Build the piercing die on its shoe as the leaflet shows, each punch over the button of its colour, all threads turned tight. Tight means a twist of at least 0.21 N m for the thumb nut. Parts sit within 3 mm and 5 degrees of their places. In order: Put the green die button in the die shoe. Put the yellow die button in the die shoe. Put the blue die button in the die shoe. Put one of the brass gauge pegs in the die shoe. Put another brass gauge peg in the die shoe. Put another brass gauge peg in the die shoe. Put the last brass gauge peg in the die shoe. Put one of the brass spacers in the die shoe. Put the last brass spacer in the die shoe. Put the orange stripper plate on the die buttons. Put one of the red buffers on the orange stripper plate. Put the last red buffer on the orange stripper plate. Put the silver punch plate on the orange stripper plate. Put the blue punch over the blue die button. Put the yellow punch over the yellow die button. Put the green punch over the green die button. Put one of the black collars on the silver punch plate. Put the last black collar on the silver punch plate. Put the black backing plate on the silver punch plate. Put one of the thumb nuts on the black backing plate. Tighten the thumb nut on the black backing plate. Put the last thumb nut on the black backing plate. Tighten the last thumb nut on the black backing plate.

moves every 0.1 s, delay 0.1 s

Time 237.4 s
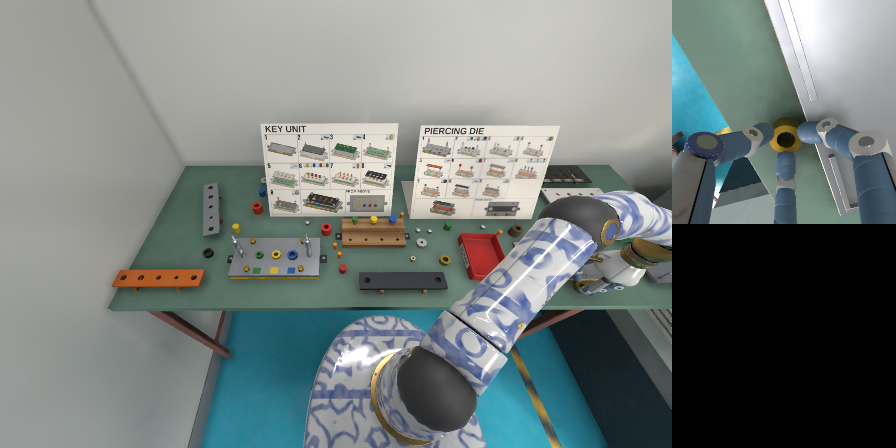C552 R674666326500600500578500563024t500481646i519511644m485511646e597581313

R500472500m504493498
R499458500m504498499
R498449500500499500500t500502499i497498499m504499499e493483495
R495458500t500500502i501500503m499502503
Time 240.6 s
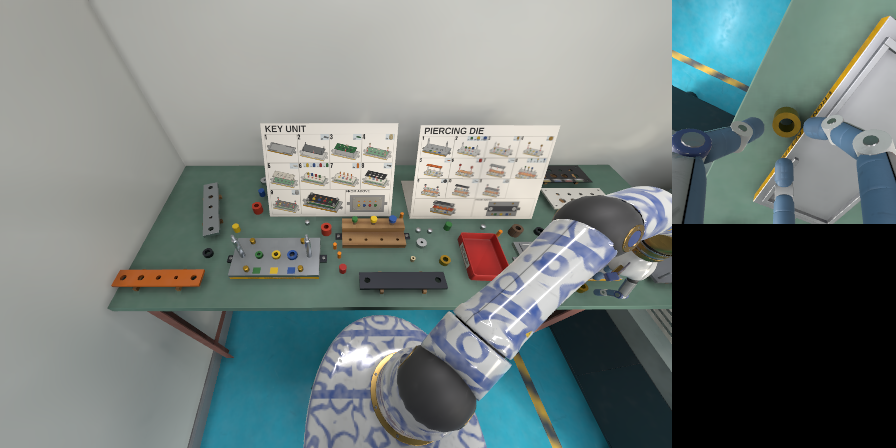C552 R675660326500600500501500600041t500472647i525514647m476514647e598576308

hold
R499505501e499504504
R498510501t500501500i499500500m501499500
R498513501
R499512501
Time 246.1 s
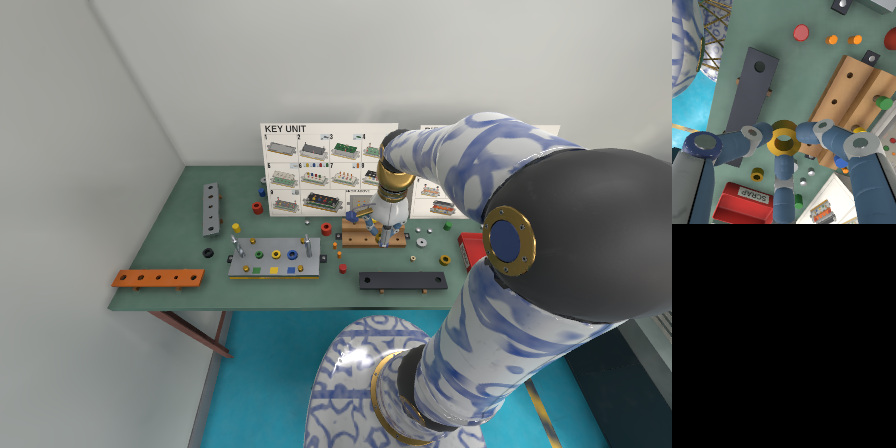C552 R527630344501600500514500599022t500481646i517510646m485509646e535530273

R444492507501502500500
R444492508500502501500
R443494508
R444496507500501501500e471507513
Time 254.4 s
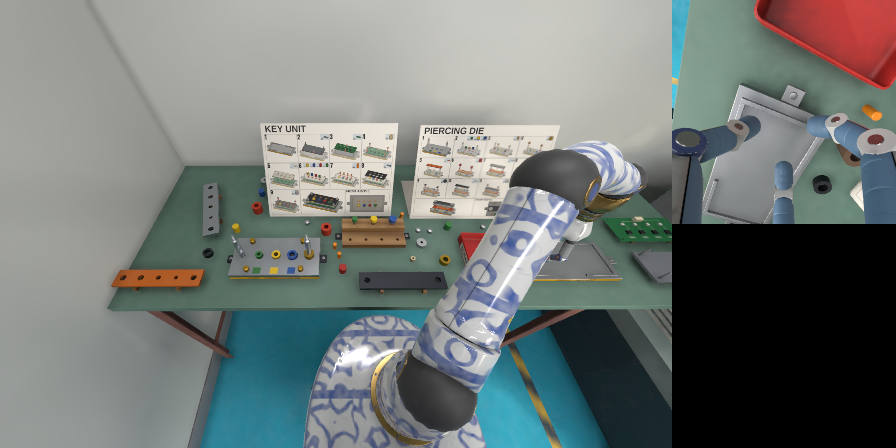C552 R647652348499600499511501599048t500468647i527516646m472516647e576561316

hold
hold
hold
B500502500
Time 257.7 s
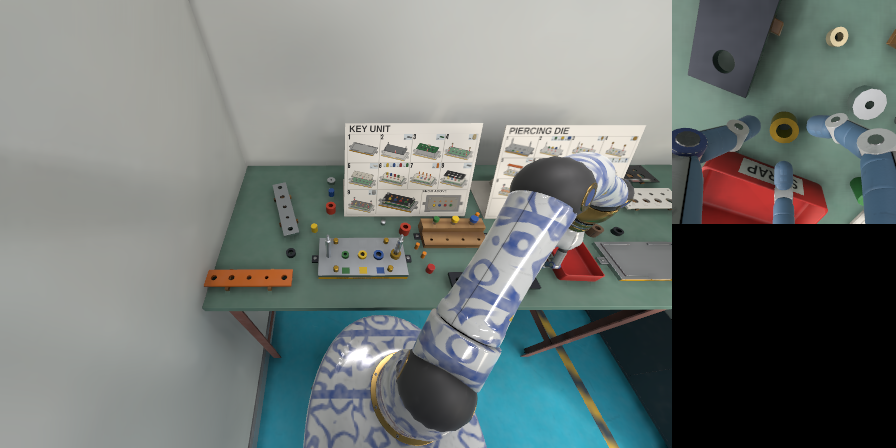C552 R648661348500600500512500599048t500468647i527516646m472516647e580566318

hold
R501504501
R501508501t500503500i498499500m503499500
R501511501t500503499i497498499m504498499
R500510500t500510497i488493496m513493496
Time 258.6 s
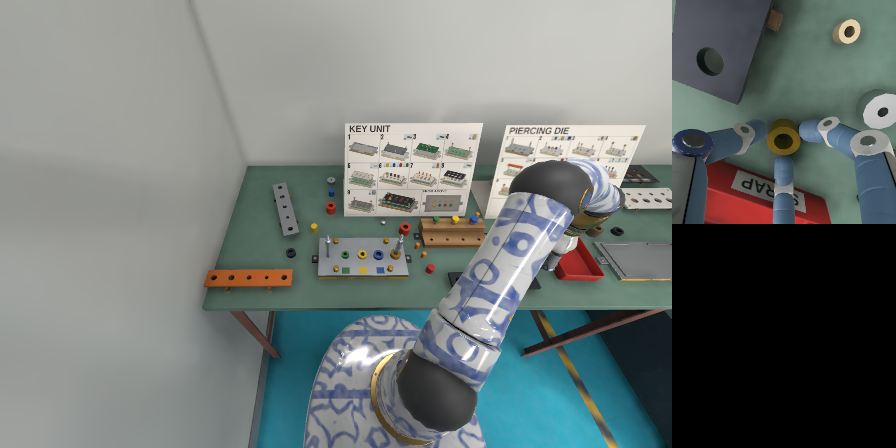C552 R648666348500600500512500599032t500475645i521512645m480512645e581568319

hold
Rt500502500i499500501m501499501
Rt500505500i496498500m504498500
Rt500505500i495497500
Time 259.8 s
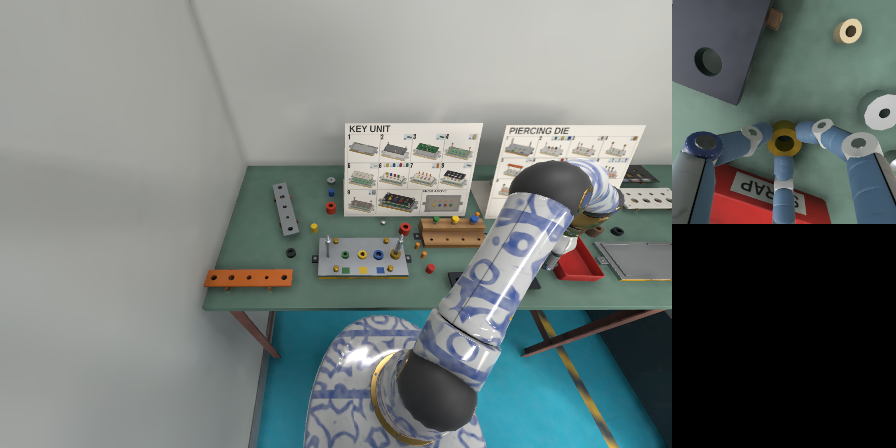C552 R648667348500600500512500599023t500481646i517510646m484509646e581568319

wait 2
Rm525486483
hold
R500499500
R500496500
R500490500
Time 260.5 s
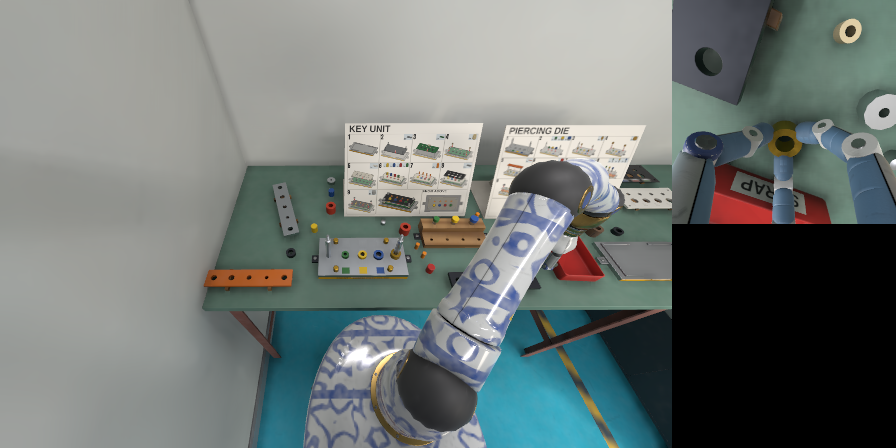C552 R648666348500600500512500599022t500481646i517510646m484509645e581568319

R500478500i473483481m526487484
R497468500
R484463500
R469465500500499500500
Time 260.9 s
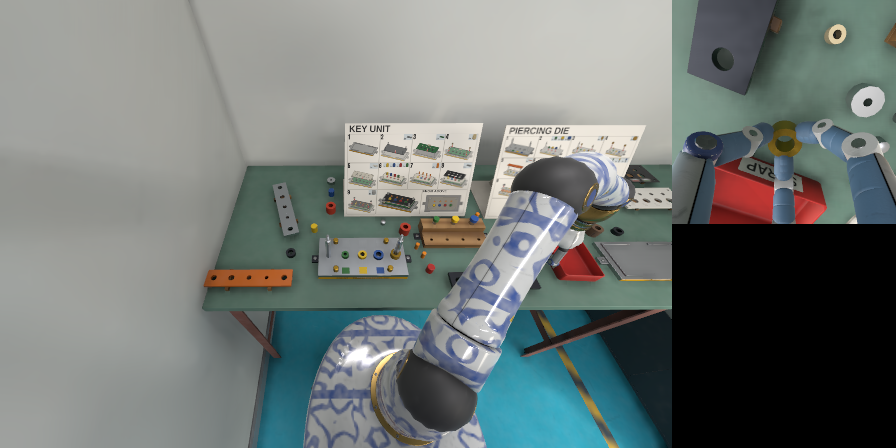C552 R648658348500600500512500599022t500481646i517510646m484509646e579565317

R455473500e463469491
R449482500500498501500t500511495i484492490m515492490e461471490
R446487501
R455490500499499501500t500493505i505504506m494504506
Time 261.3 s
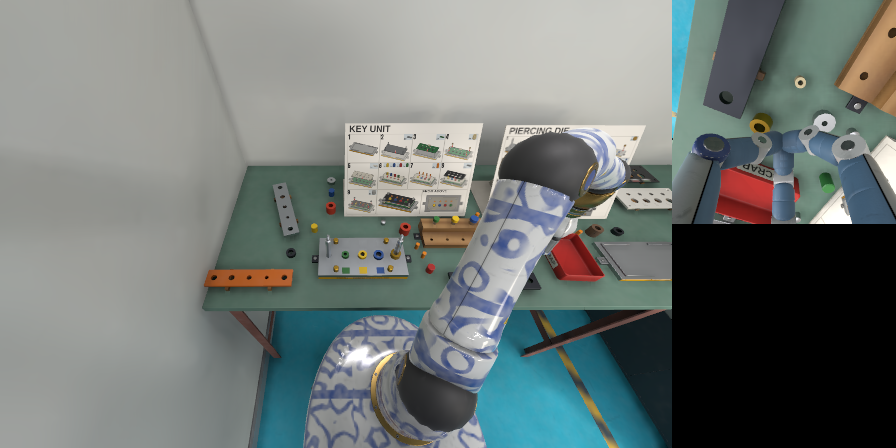C552 R632647348500600501510499600000t500492641i506502640m495502640e565552313

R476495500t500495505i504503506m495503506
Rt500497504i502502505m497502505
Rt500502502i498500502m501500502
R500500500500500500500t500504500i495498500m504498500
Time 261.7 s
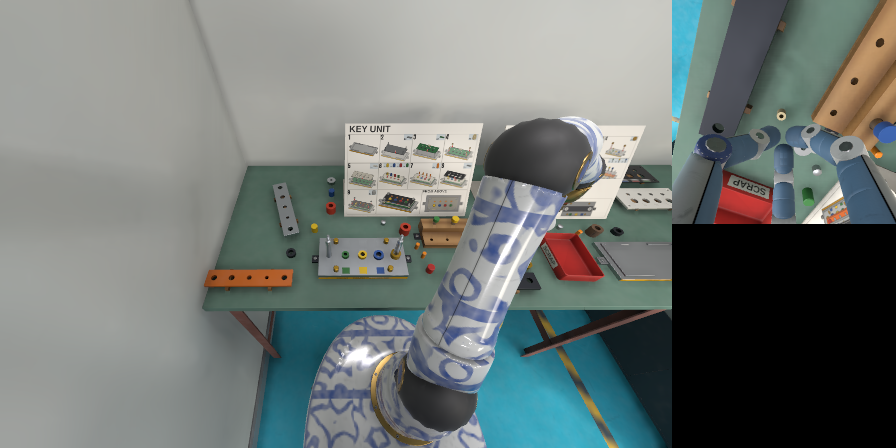C552 R620644348500600500509500600007t500488646i510505647m490505646e557547310

Rt500499500i501501500m499501500
R505502498t500492500i508504500m493504500
R513506496t500486500i513507500m488507500
R524511493t500484500i516509500m485509500
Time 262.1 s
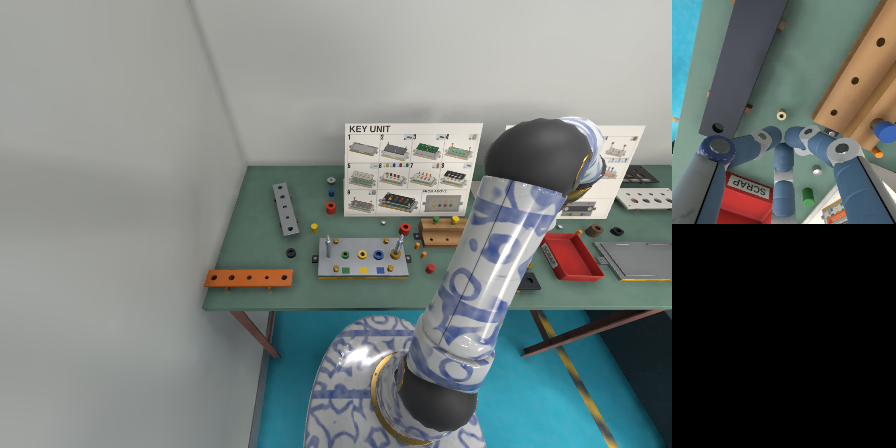C552 R621645348500600500509500600008t500487647i510506647m490506647e558547310

R533516490t500486500i514508500m486508500
R536517488
R535516488
R528513491
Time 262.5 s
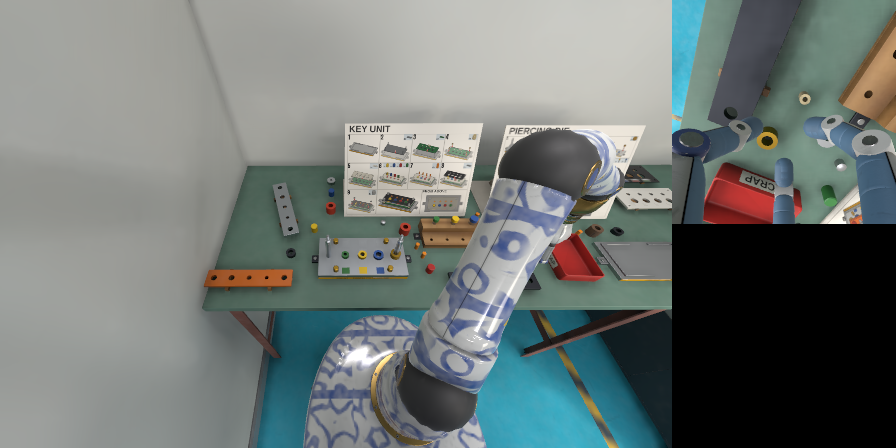C552 R633651344500600500509500600044t500469647i526515647m474515647e567552313

R520510494
R511505497
hold
R500500499
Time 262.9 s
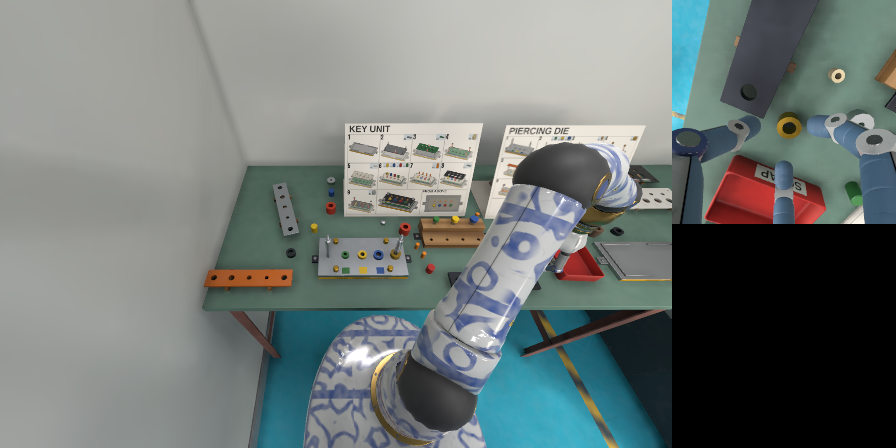C552 R642655342500600500509500600048t500468647i528516647m473516647e574557314

hold
hold
R500499501500498500500
R501498502500495500500
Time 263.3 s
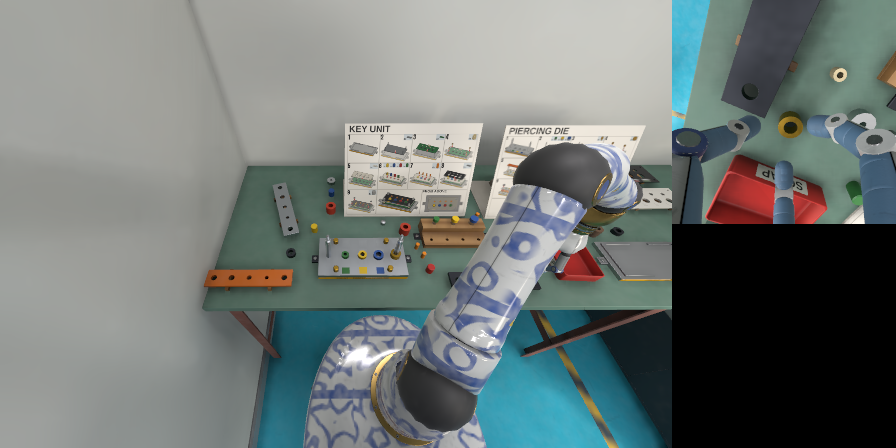C552 R642655341500600500509500600048t500468647i528516647m473516647e574557313

R502497503500492500500
R503497504500489500500
R503498505500486500500
R504501505500484500500
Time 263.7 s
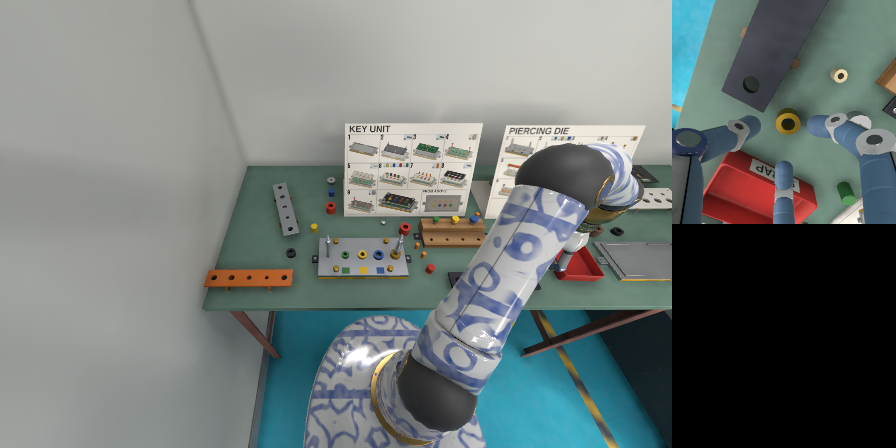C552 R643654343500600500498500600048t500468647i528516647m473516647e575557313

R503504504500483500500
R502506503500483500500
R501508502500485500500
R501510500500488500500
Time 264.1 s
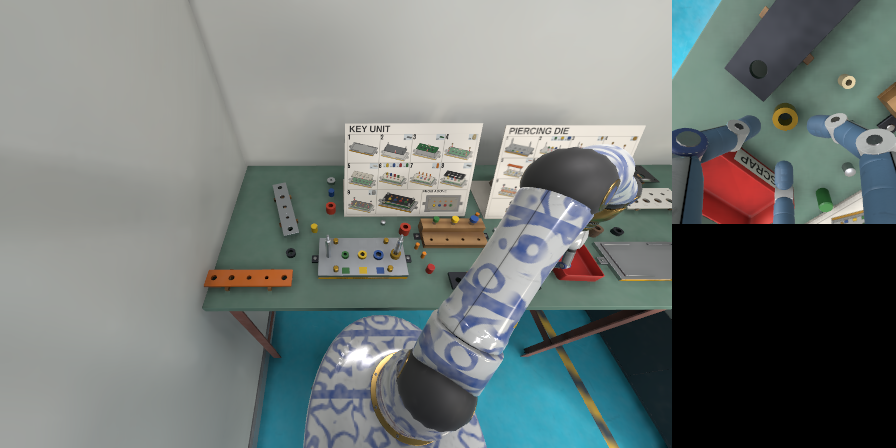C552 R644655344500600500474500597048t500468647i528516647m473516647e577558313

R500512500500493500500
R500513500e502506505
R500510500e500505505
hold
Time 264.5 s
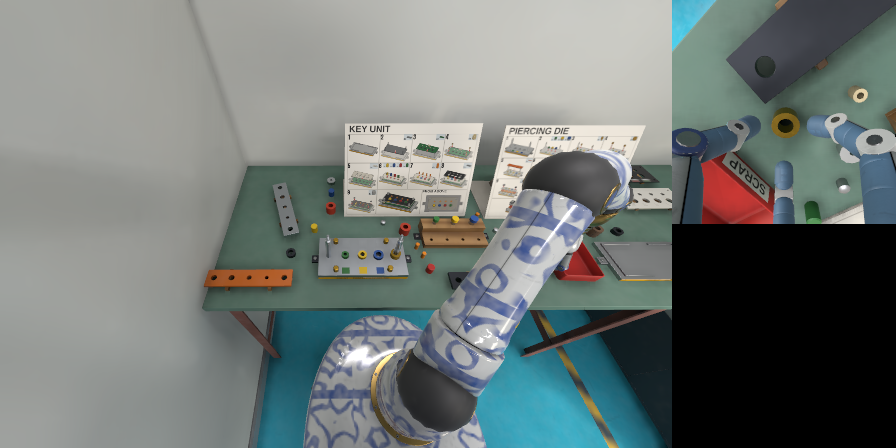C552 R644660345500600500464500593048t500468647i528516647m473516647e579560313

hold
hold
R499504500
R498508500t500503500i497498500m503498500
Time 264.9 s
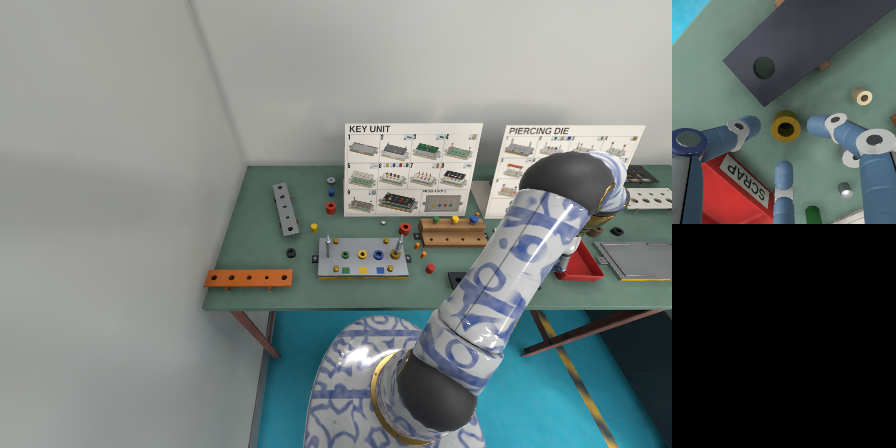C552 R644661344500600500464500593048t500468647i528516647m473516647e579561314

R499510501t500504499i495497499m504498499
R500510500t500511497i486492495m513492495
R500509500t500502499i497498499m503498499
R500506500t500507498i491495497m509495497
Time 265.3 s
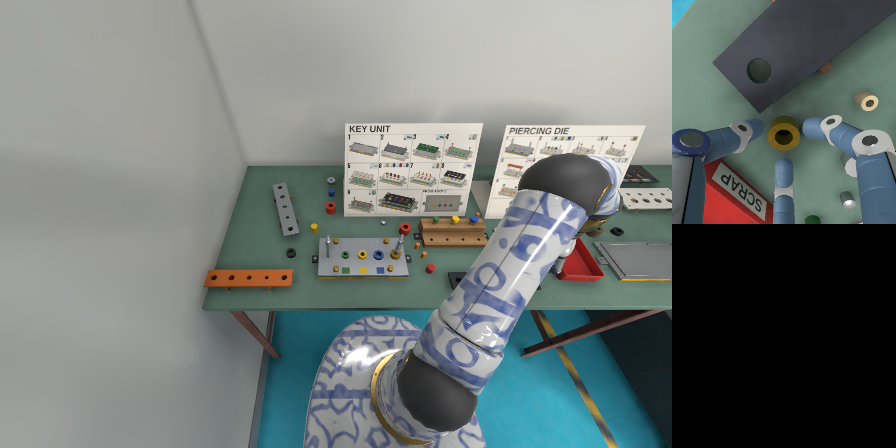C552 R644665344500600500464500593035t500474646i521512646m478513645e579562315

Rt500496502i506504503m495503503
Ri506503502
Rt500500501i499500501m500500501
Rt500512496i485491494m514492494
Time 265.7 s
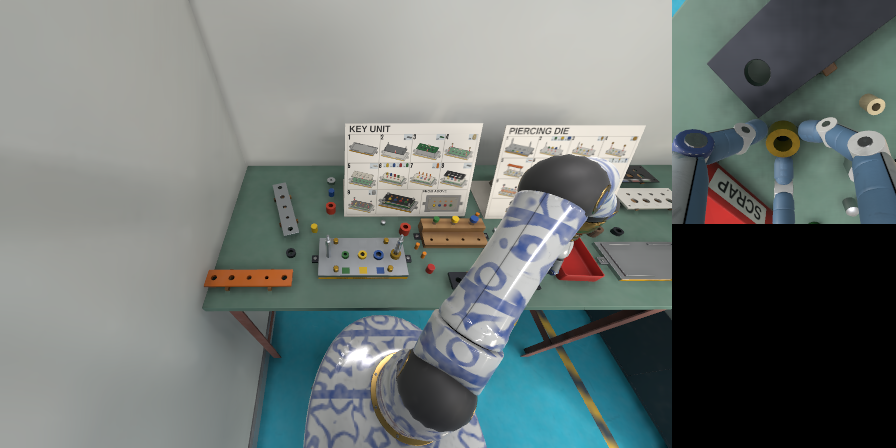C552 R644667345500600500464500593035t500474646i522512646m478512646e580563315

Rt500502500i499499500m501499500
Ri502501501m498501501
Rt500507497i491495496m509495496
Rt500517493i479488489m520489489
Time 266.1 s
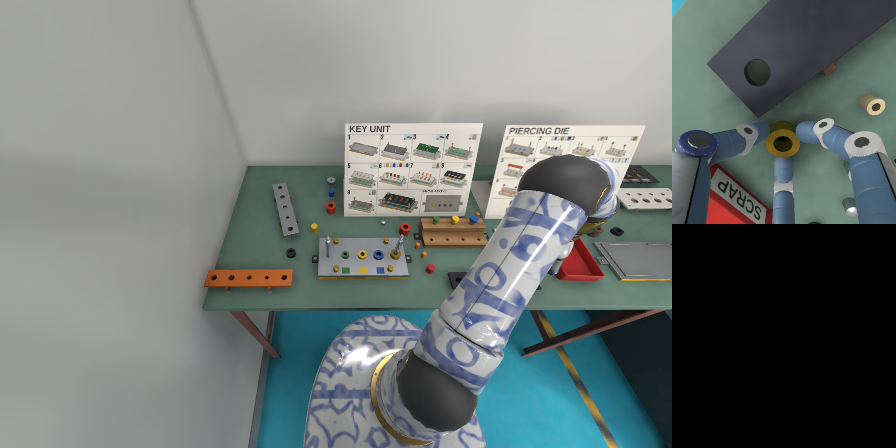C552 R644667345500600500464500593029t500476646i519511646m481511646e580563315

Rt500521490i475486484m525486484
hold
hold
Rt500518491
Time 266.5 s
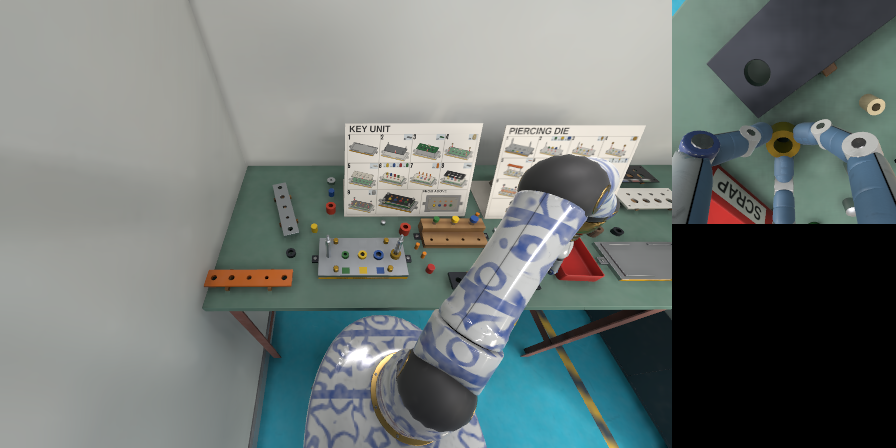C552 R644667345500600500464500593022t500480645i516509645m483510645e580563315

hold
Rt500513494i482491490m518489490
Rt500512495i483492491m516490491
R500499500
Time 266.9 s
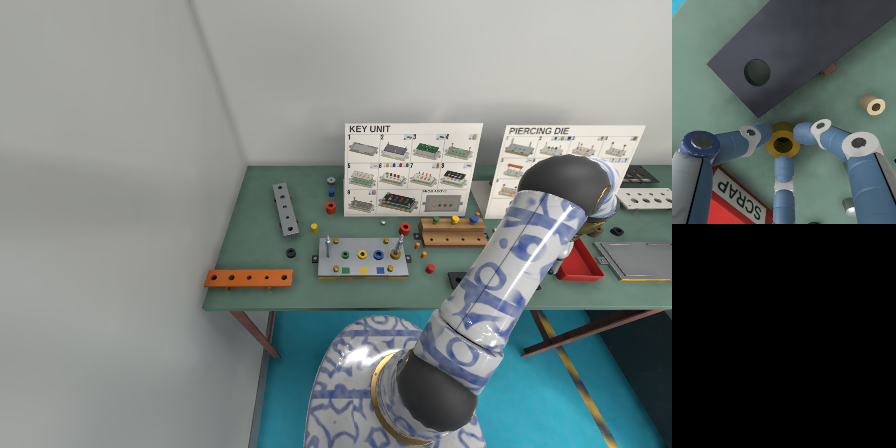C552 R644667345500600500464500593023t500480645i516509645m483510645e580563315

R500496500t500512494m517490491
R500490500
R500479500
R498469500
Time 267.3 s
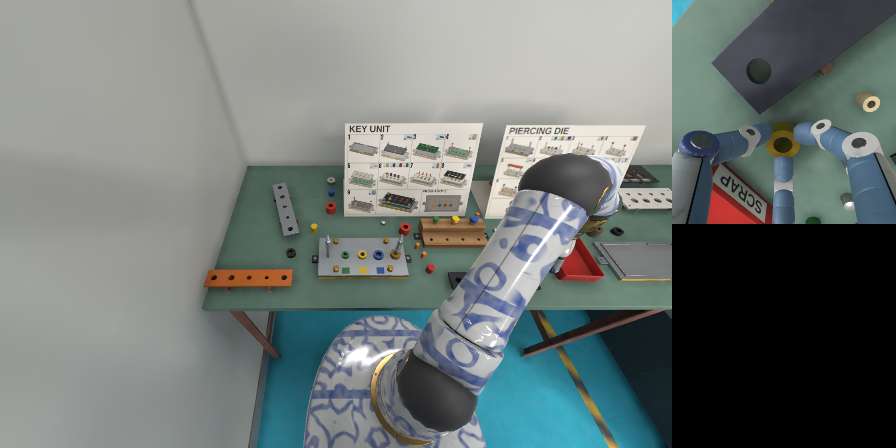C552 R644664345500600500464500593023t500479645i516509645m483510645e579562315

R485463500t500513494i482491490m518489490
R471464501500502500500t500516492i480490488m521488487
R457472502500503501500t500518491i477488486m523487485
R451481501500503501500i476488485m525486484
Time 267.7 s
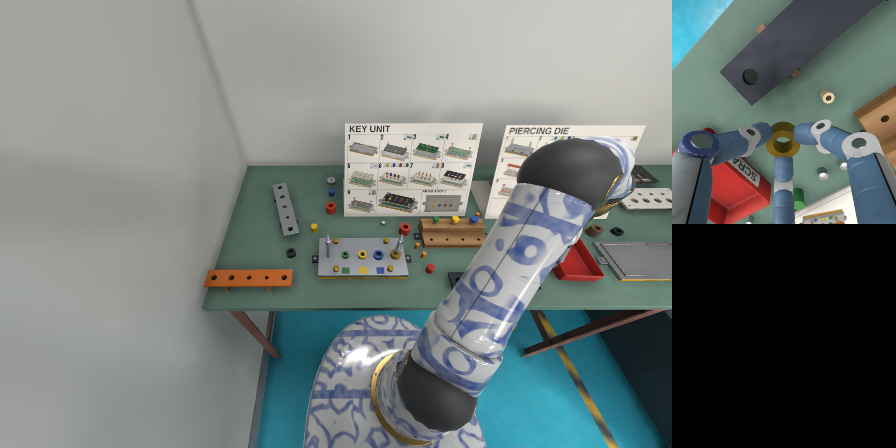C552 R636650345501600500466500594023t500480645i516509645m483510645e572554311

R448486501500503500500
R446488502499503500500e464479485
R446488502499502501500e467482484
R447488502499502501500
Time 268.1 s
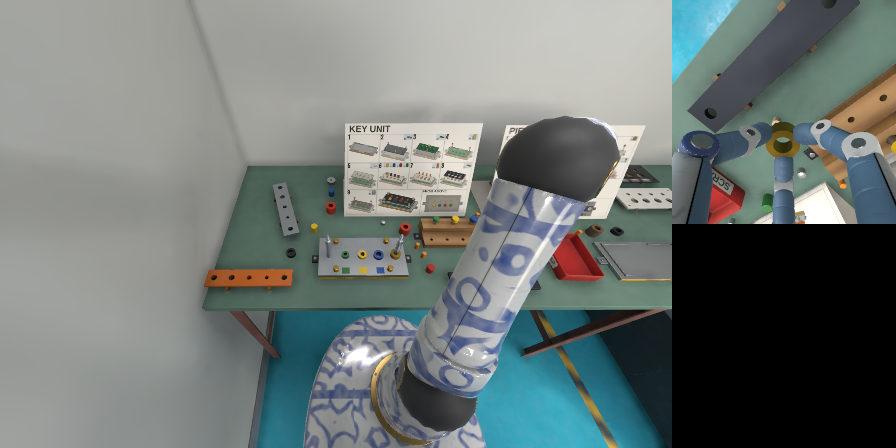C552 R614644346501600500469500595022t500480645i516509645m483510645e558543304

R446488502500503501500
R446488502500503501500
R447489502499503501500
R447488502499503500500
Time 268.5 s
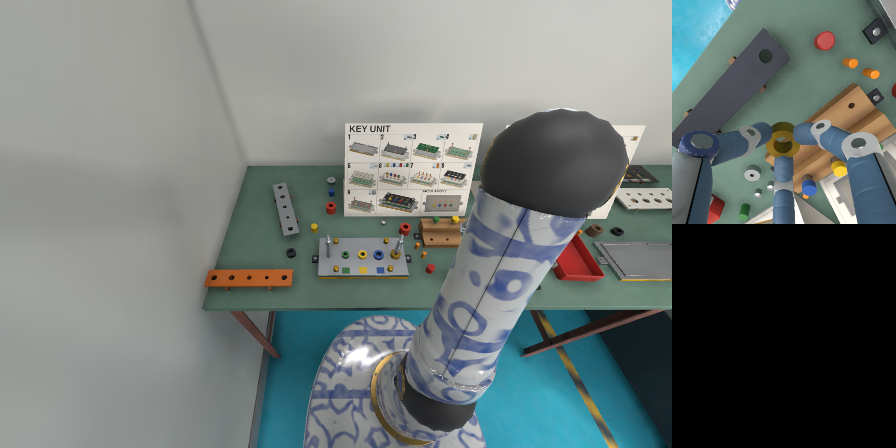C552 R592639347500600500473500596022t500480645i516509645m483510645e546536294

R446488502500503500500
R447488502500503501500
R448488502500503501500
R447488502
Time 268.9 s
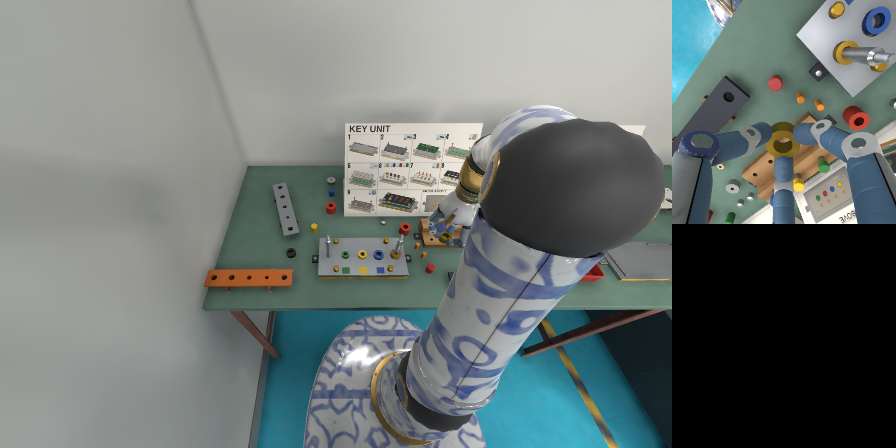C552 R569634347500600500478500597022t500480645i516509645m483510645e540532284

R447489502500502501500
R447491502499503501500
R446492503500503501500
R446492502500503500500
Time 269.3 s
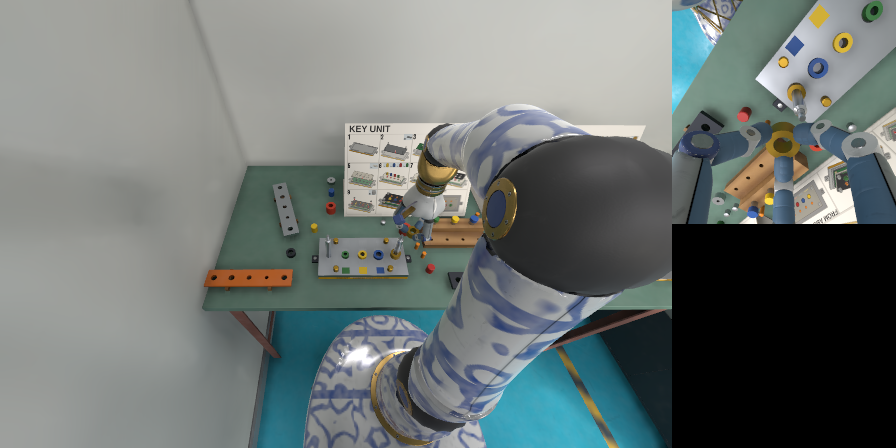C552 R547630348500600500481500598022t500480645i516509645m483510645e538530277

R447492502500503500500
R447493502500503501500
R446494502500503501500
R446494502500503501500
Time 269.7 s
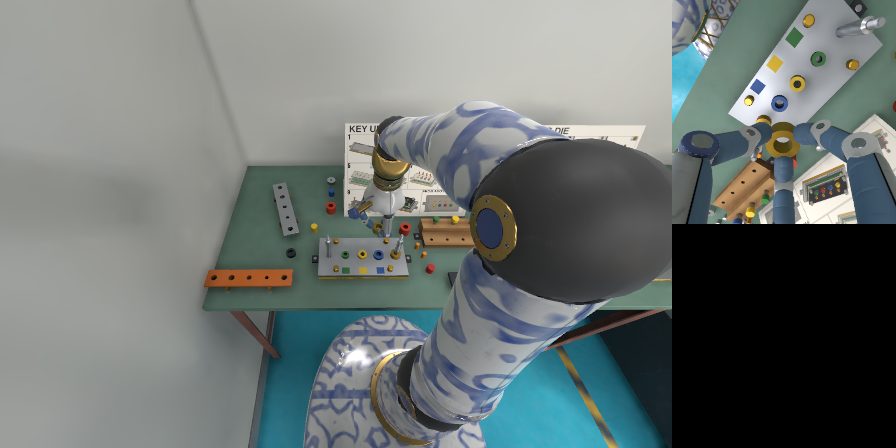C552 R524627349500600500485500599022t500480645i516509645m483510645e535530275

R446495503500503501500
R448497503500502501500
R455503502500502501500
R466510501
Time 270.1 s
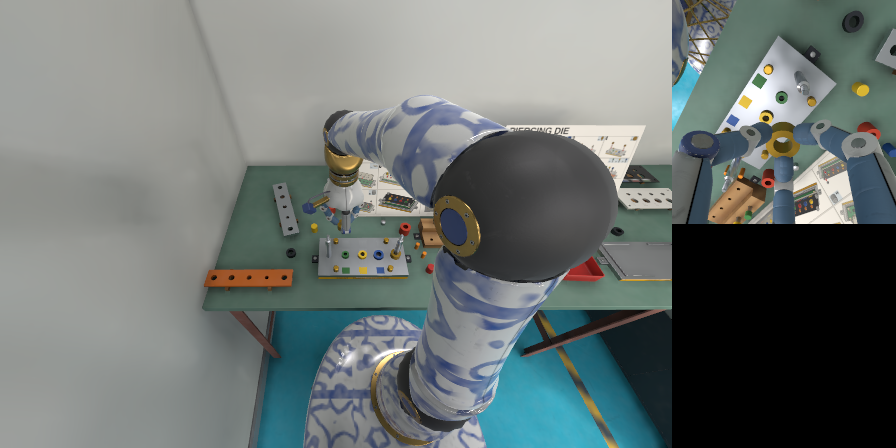C552 R502625350500600500489500599022t500480645i516509645m483510645e530531279

R481515501
R493515500500501500500
R499509500
hold
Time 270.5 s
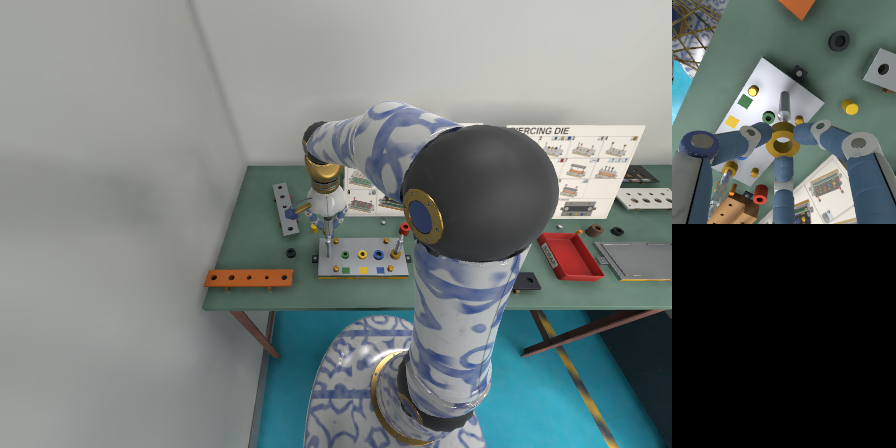C552 R495631350500600499491501600022t500480645i516509645m483510645e525533284

R501500500501500501500
Ri476490485
hold
R500500500
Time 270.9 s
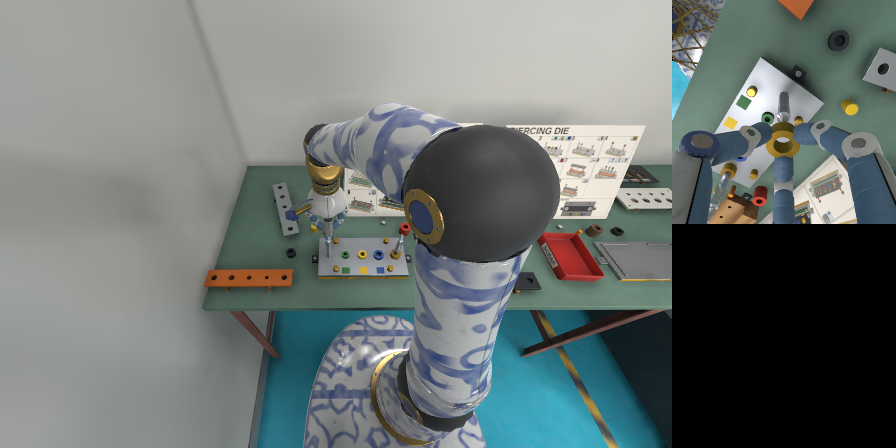C552 R495631350500600500491500600022t500480645i516509645m483510645e525533283

R499506499
R498511499
R498514499
R499514500
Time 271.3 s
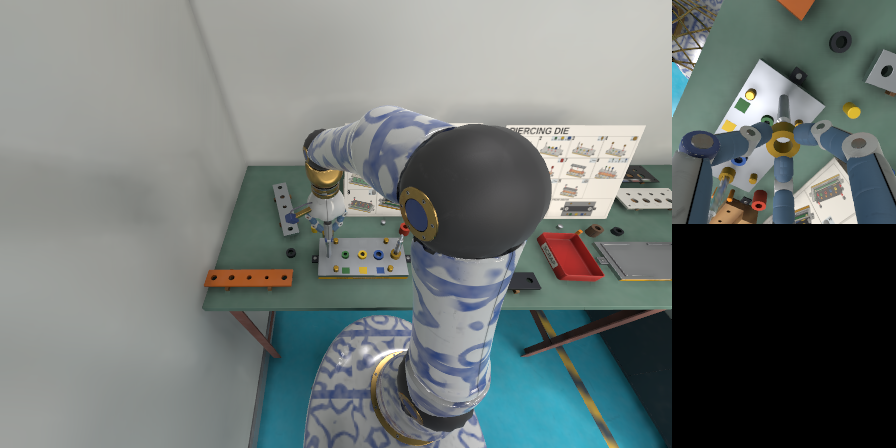C552 R494635350500600500491500600022t500480645i515509645m483510645e525533284

R500513500
R501512500e493502504
R501515499
R500519500
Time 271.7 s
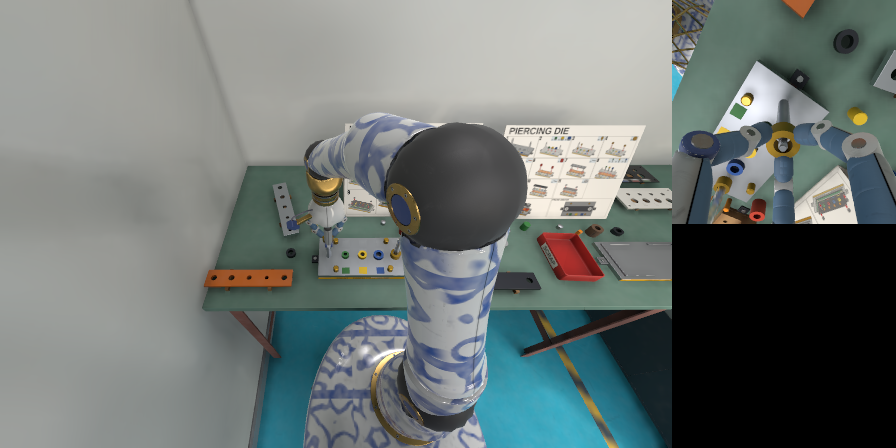C552 R495640350500600500491500600022t500480645i515509645m483510645e523534286

R500522500
R500522500
R500522500
R500522500
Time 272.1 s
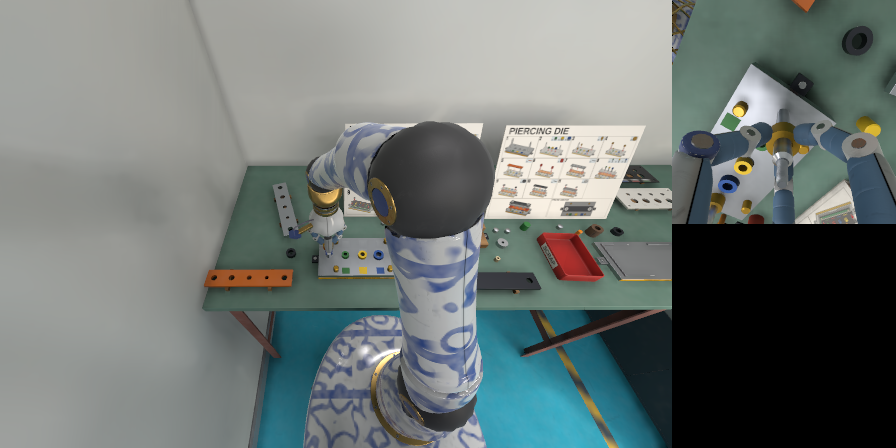C552 R494650350500600500491500600022t500480645i515509645m483510645e520536290

R500522500
R500521499
R500517500
R500511500
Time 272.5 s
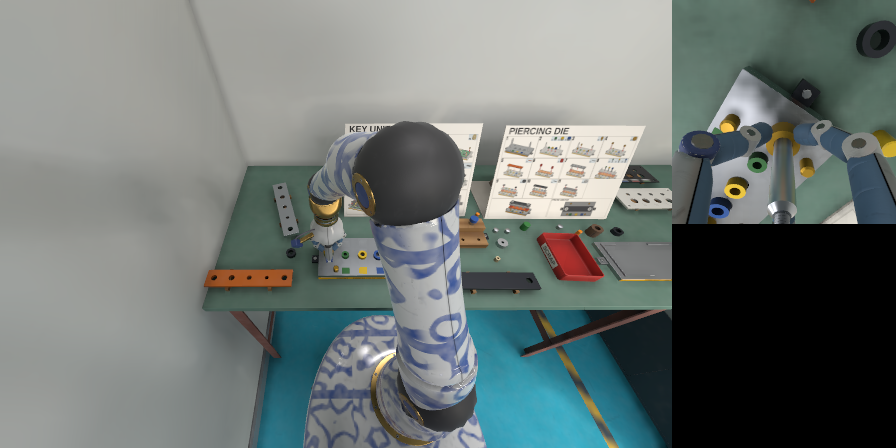C552 R494659350500600500491500600022t500480645i515509645m483510645e517539295

hold
hold
hold
hold
R500500500t500514494i481491490m519489489
